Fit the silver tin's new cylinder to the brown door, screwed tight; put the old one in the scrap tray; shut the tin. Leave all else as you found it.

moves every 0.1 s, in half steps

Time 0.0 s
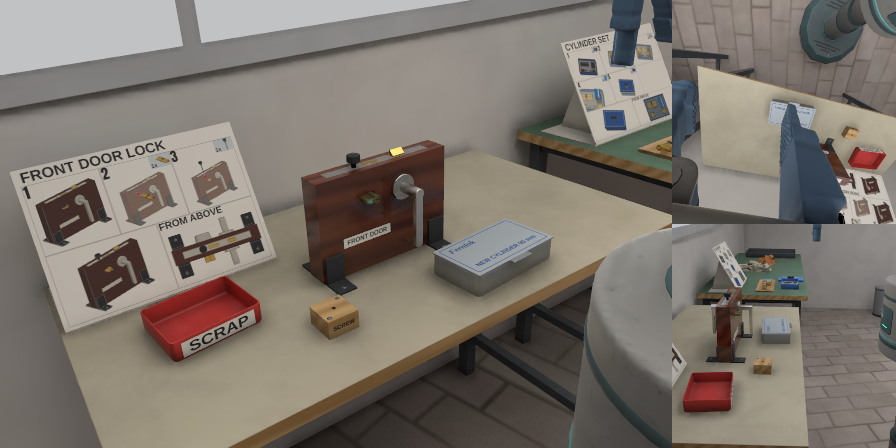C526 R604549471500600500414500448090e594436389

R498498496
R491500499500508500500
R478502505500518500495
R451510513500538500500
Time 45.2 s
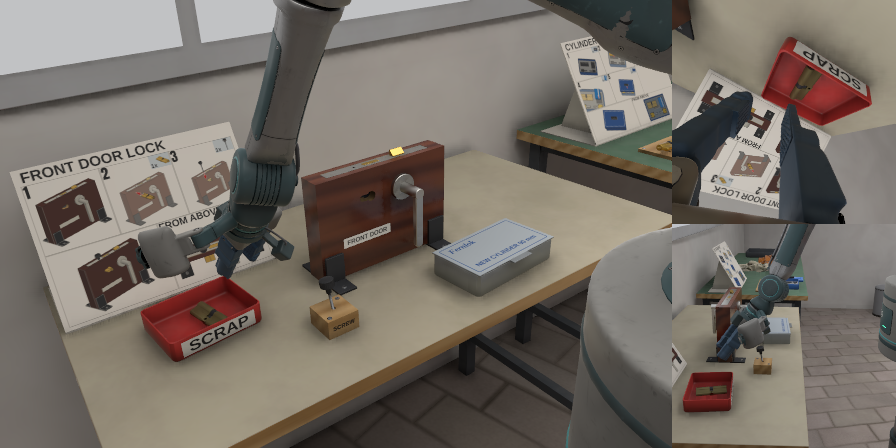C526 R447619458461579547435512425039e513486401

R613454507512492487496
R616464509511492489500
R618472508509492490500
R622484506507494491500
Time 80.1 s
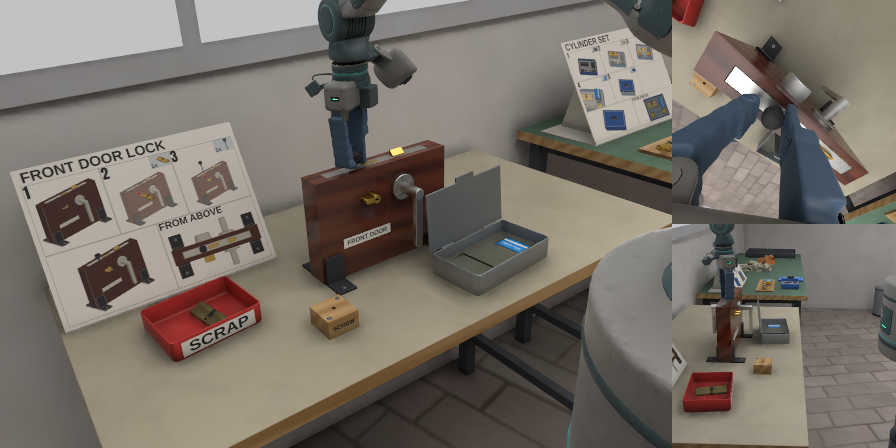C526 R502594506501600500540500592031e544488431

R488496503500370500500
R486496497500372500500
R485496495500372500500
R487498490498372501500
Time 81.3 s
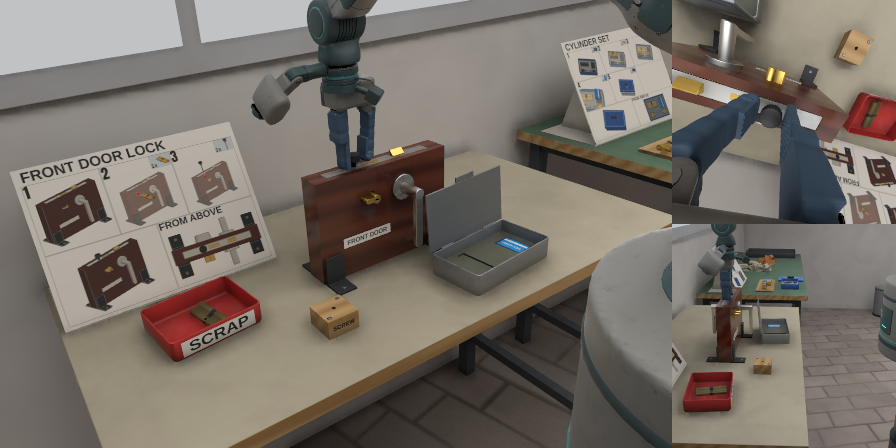C526 R498594500500600501425501434031e542485428

R514498488497374499500
R516498491497372499500
R519498494498372501500
R517496499500372500500
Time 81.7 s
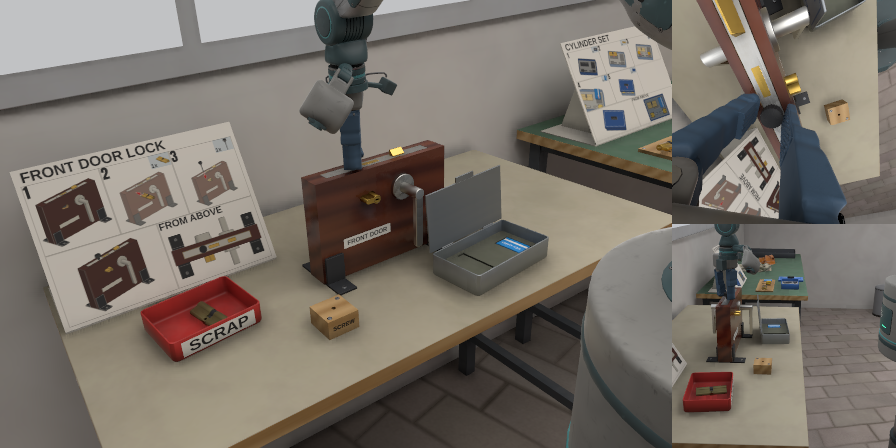C526 R501594499500600501505501400031e543483427

R517498499500372500500
R515496505499372498500
R514498507499372498500
R511498511499372498500
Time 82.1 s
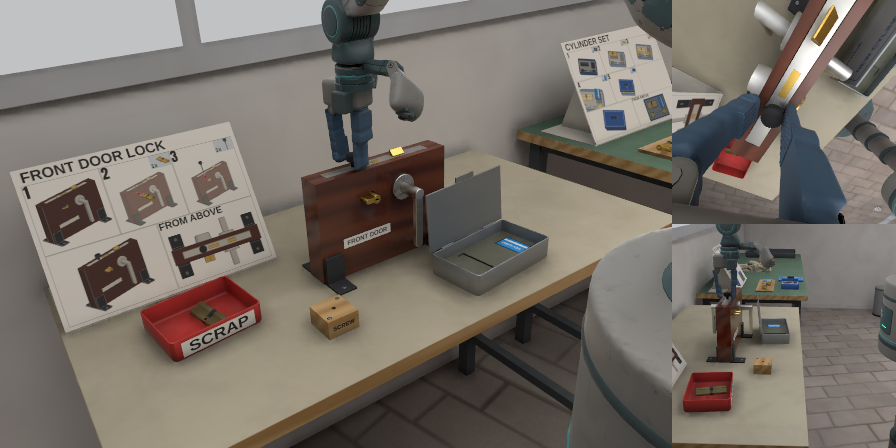C526 R503594500500600500581500442031e545482428

R509498511499372498500
R503496512500372500500
R496498512500380500469
R494498507500422500500
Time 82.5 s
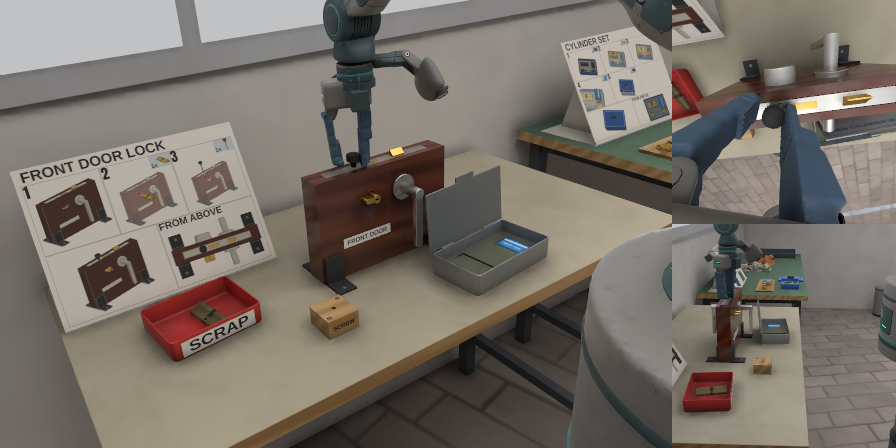C526 R504594503500600500597500523031e545485429

R498498501500468500500
hold
hold
hold
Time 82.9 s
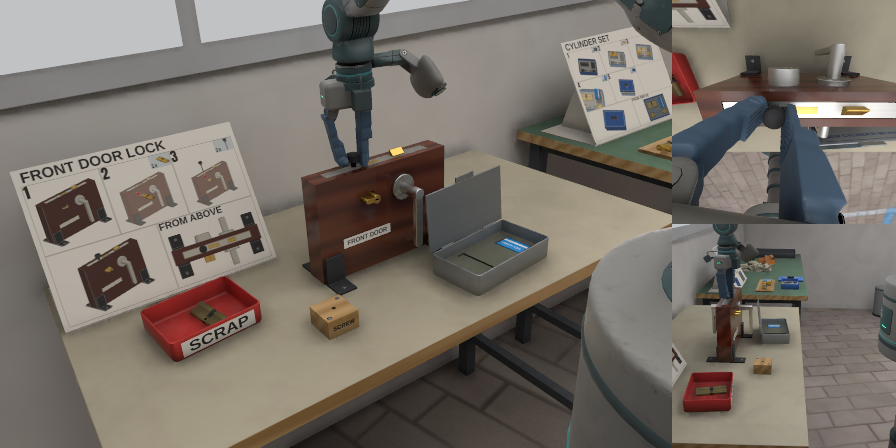C526 R503594503500600500596500529023e545485430

R500496496500510500500
R501496493502550499500
R499496487502596499500
R498496486503622501500
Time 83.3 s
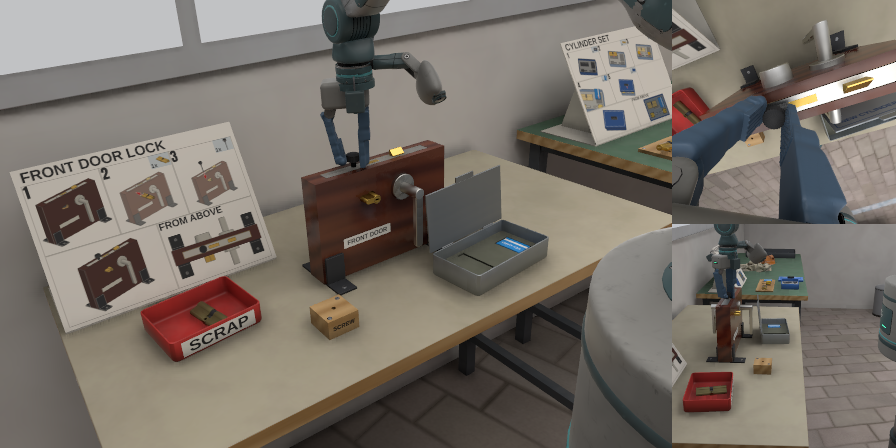C526 R503594502500600501599500485023e545484429

R496496484500628500500
R493496488500628500500
R491496489501628502500
R490496491501628502500
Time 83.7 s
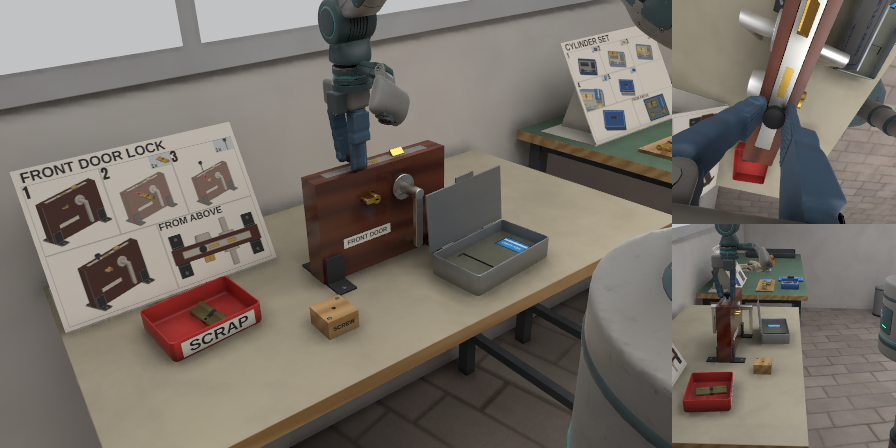C526 R502594500501600501549500413023e544483428

R489496494501628502500
R488496496501628502500
R487496499501628502500
R488496503503628501500
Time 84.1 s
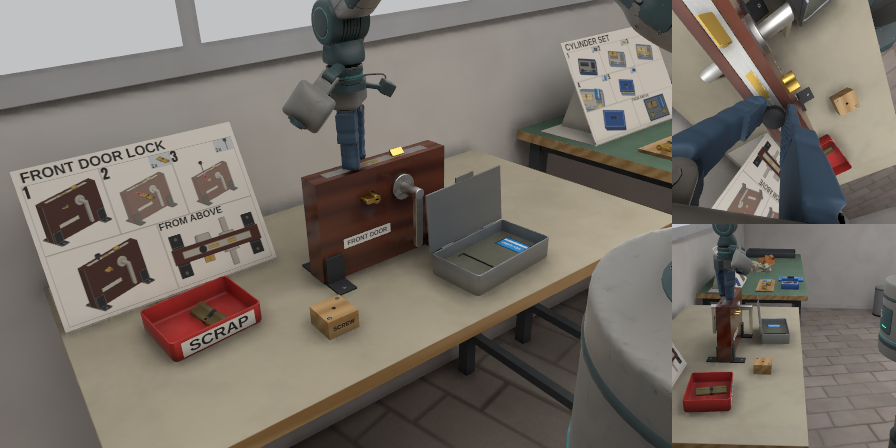C526 R499594500501600500463500407023e542484428

R489496505503626501500
R492496508503626501500
R493496509503628501500
R497496510504628500500
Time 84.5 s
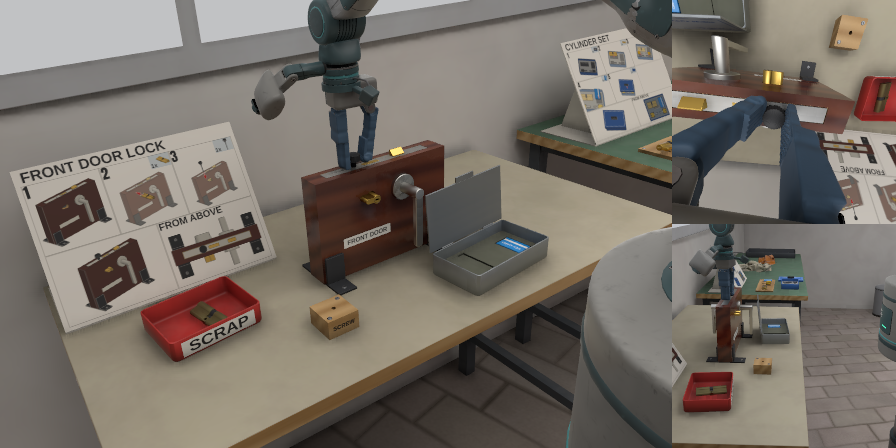C526 R498594502501600499404500471023e542487429

R500496511504628500500
R502496510504628500500
R506496508502628499500
R508496508502628499500
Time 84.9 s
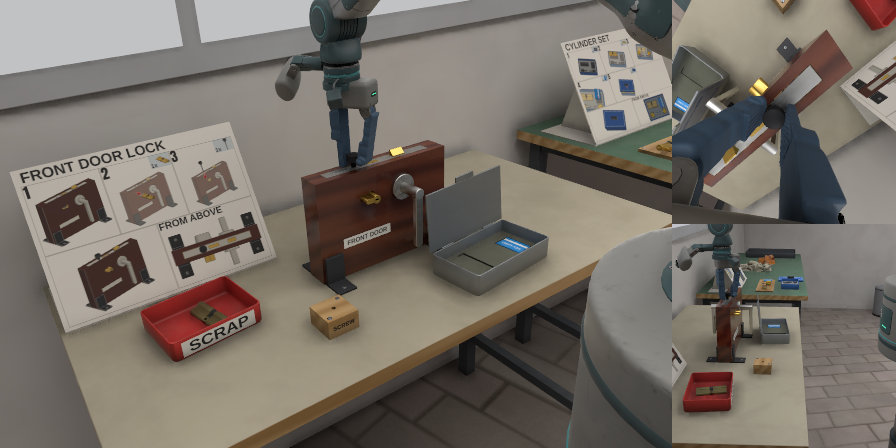C526 R498594504500600500418500557023e542489430

R509496507502628499500
R512496504502628499500
R513496501501628497500
R514496498501628497500
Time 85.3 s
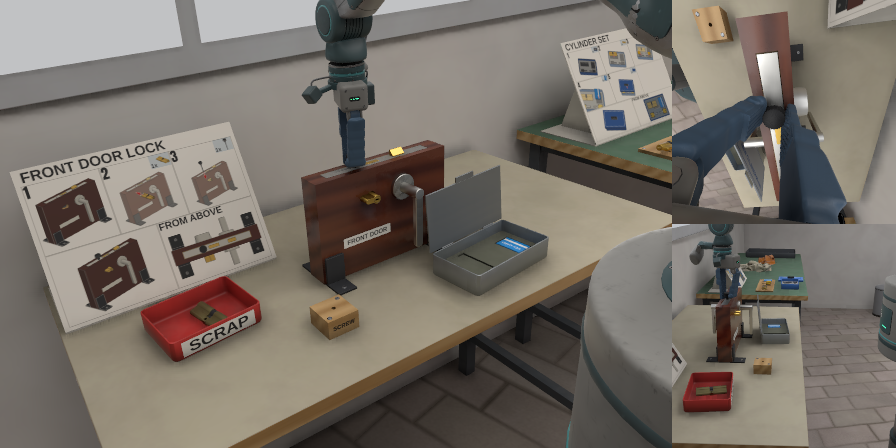C526 R500594505500600500493500600023e543489431

R514496497501628497500
R512496493501628497500
R511496491501620497500
R508496492501578497500
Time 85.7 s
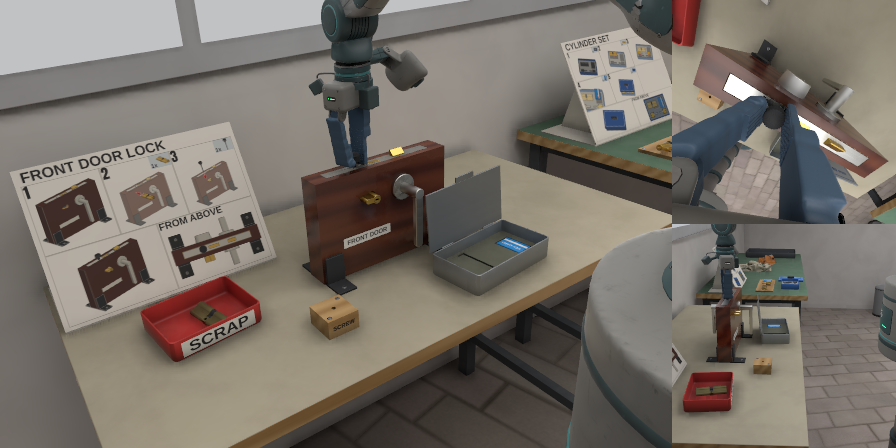C526 R503594505499600500571500571023e544487430

R502496495501532497500
hold
hold
R501496497502500499510
R501496497502500499508
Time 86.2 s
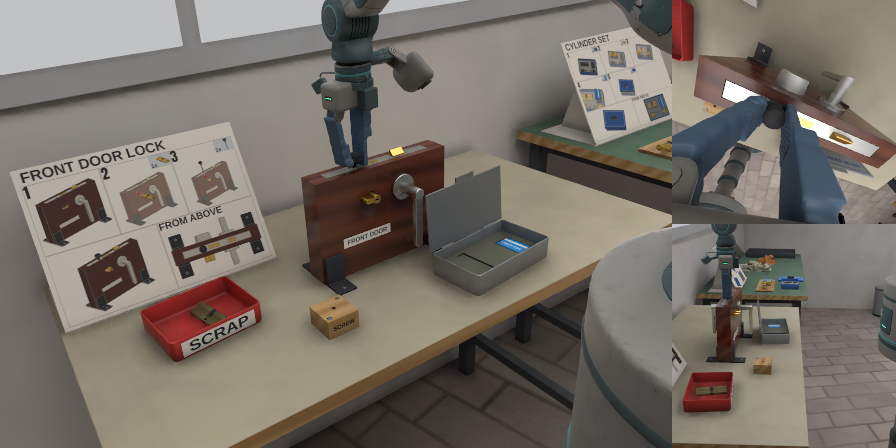C526 R503594504500600500575500566023e544486430

hold
hold
R499498498500490500500
R496498502500450500500
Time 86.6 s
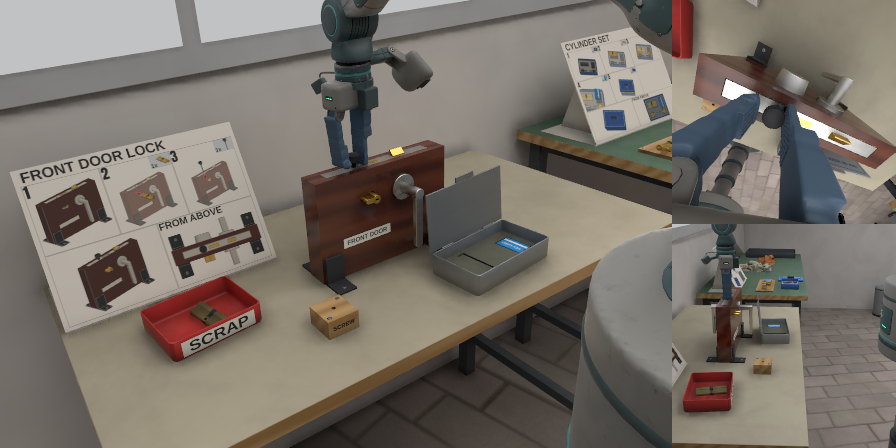C526 R503594505500600500573500568031e544486430

R492498508500404500500
R490498506499378498500
R488498503500372500500
R486498497500372500500
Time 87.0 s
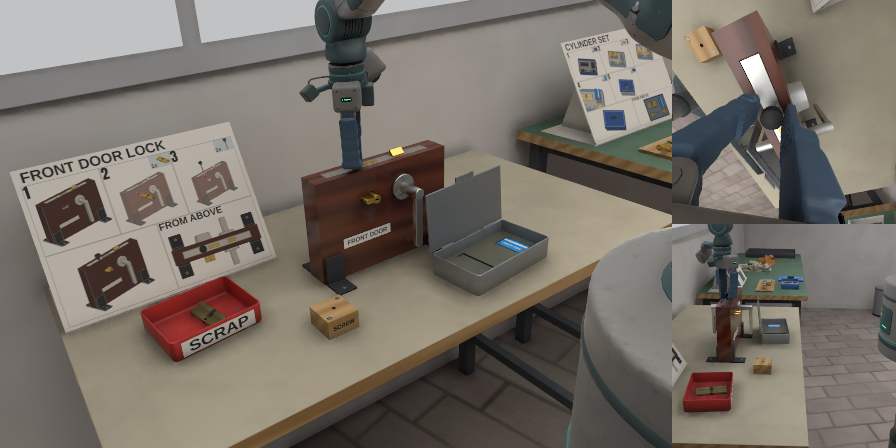C526 R500594506501600500496500600031e543489431

R487496495500372500500
R487496490500372500500
R489498489498372501500
R492496486498372501500
